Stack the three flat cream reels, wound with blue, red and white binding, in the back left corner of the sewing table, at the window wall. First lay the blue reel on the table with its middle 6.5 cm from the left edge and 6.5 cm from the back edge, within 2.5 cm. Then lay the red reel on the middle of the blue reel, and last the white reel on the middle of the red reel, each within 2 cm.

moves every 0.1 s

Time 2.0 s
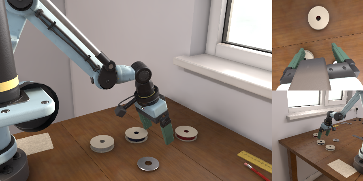C522 R521607424526595519558500418094

R484497507
R473496512
R466498514
R469505513
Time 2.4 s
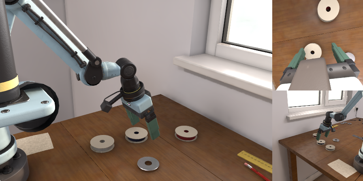C522 R509606429527595519558500418094

R478513510
R489516506
R496514502500500500462
R500510500
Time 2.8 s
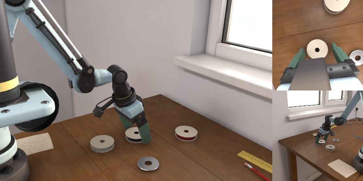C522 R505612431527595518557500418094

R500505500
hold
hold
hold
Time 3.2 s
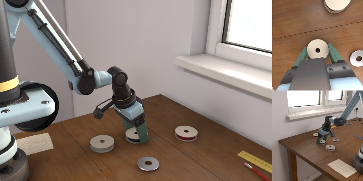C522 R505612431527595519557500418069

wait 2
R501493501
R502484504
R504477515
R508475527
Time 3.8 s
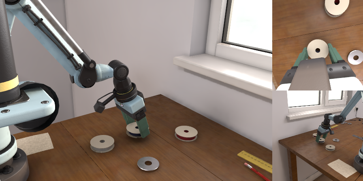C522 R506607434526595518557500418069

R511481538
R513487546
R513493551
R512496552
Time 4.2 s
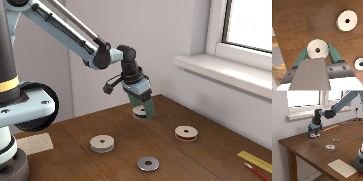C522 R511600452526595518557500418069

R512499551
R513501552
R514503551
R515505550
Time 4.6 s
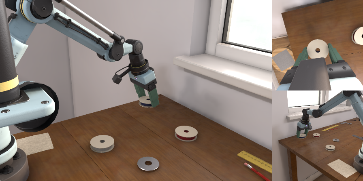C522 R516601473526595518557500418069

R517509549
R518512546
R518513539
R517512531
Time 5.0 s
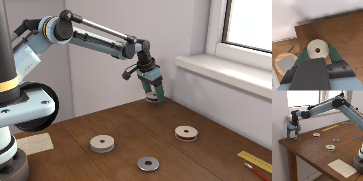C522 R522604491526595518557500418069

R514510522
R510508513
R505504506
R502502502
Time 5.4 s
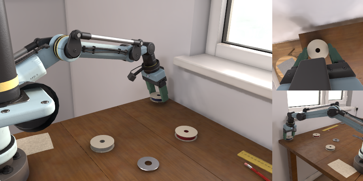C522 R527608499527595518557500418069

hold
hold
hold
R501505500
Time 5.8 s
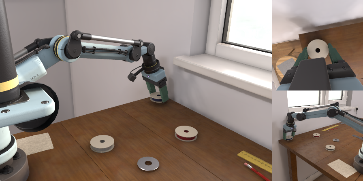C522 R527608499527595519557500418069

R501511500
R500511500
R500508500500500500525
hold
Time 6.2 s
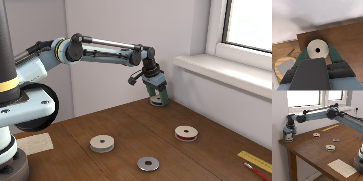C522 R527612499527595519557500418069

hold
hold
hold
hold
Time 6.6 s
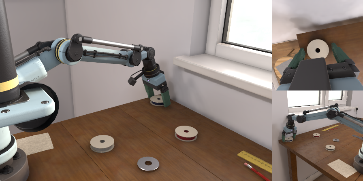C522 R527612499527595519557500418094

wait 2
R499493499
R496484496
R491476487
R487473476
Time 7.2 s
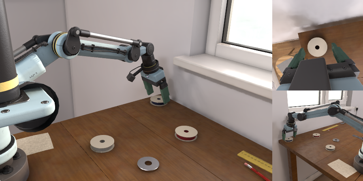C522 R526607497527595519558500418094

R489476462
R494482453
R504489450
R513492449
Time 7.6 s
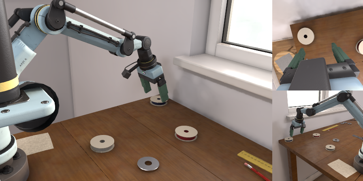C522 R523599479527594519558500418094

R521495450
R524497451
R525499452
R526500452
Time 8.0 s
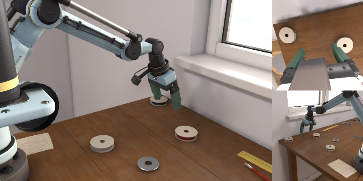C522 R533597458527595519558500418094

R526504453
R524508455
R518514462
R513518471
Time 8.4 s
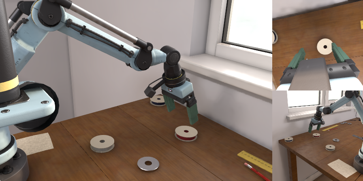C522 R542600440527595519558500418094

R507518481
R503515490
R501509497
hold
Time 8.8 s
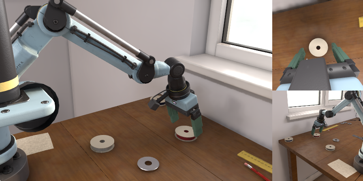C522 R544607435527595519558500418094

hold
R500500500
hold
R500503500
R501508500
R501511500
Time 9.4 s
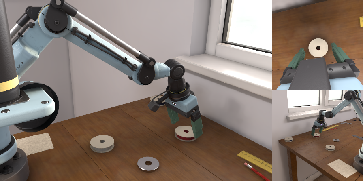C522 R544608435527595519558500418094

R501512499
R500510499500500500462
R500506500
hold
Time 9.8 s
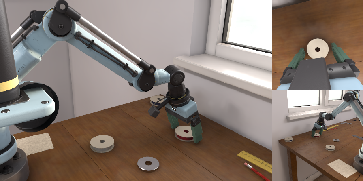C522 R545612435527595519558500418094

R500501500
hold
hold
hold
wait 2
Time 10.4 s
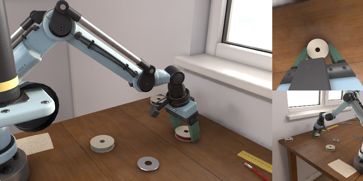C522 R545612435527595519558500418071

R499492502
R498483506
R495476517
R490474530
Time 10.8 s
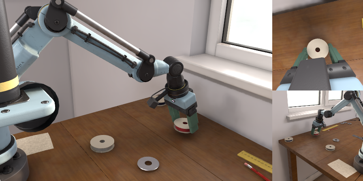C522 R543605440526595518557500418071

R484480542
R480488550
R478494552
R477497552
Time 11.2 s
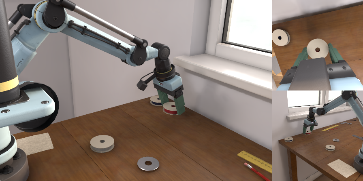C522 R535600460527595518557500418071

R477499552
R479501552
R483504554
R488506554
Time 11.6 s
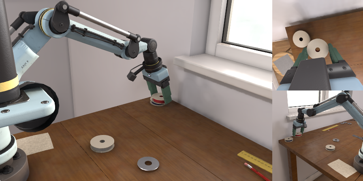C522 R527601482527595518557500418071

R495507548
R500507541
R503506529
R503504520
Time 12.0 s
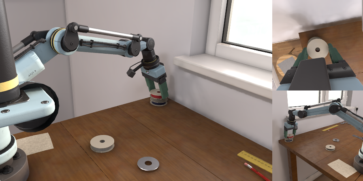C522 R527604497526595518557500418071

R503502510
hold
hold
hold
hold
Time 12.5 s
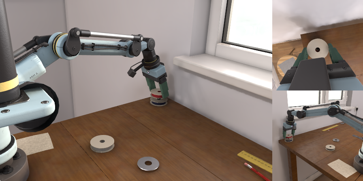C522 R527604499527595519558500418071

R500506500
R500511500
R500512500
R500508500500500500523
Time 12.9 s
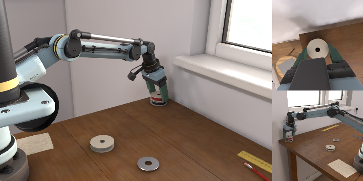C522 R527607499527595519558500418071

R500504500
hold
hold
hold
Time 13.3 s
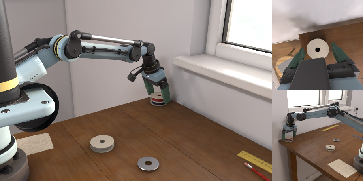C522 R527608499527595519558500418094

hold
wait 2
R498493498
R495485495
R488479487
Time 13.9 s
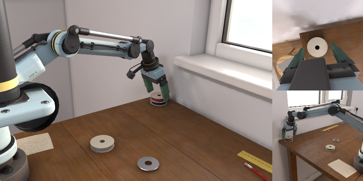C522 R526604497527595519558500418094

R480478478
R473483467
R470490460
R470494456
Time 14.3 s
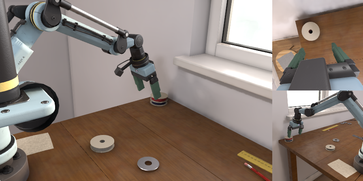C522 R515598483527594519558500418094

R471496455
R473498454
R474499454
R474499453
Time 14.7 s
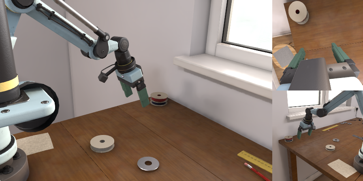C522 R503597464527594519557500418094

R475499453
R475499453
R475500452
R475502453
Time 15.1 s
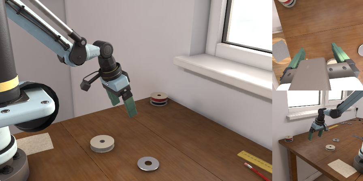C522 R493597444527594519558500418094

R476504453
R476506454
R476509456
R479514463
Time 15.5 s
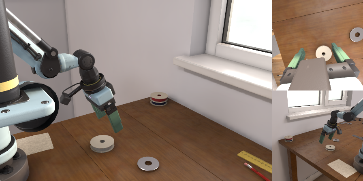C522 R484599428527594519558500418094

R484517472
R491516482
R495513490
R498508496
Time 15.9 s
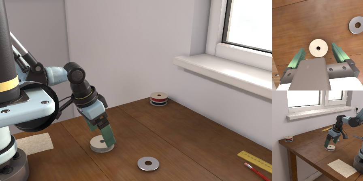C522 R479606419527594519558500418094

hold
hold
hold
R500505500
R499511499
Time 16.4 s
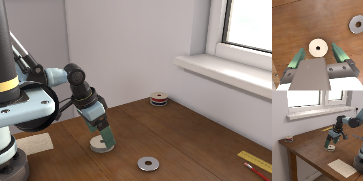C522 R479607419527595519558500418094

R499513499
R500511500500500500462
R500508500
R500504500
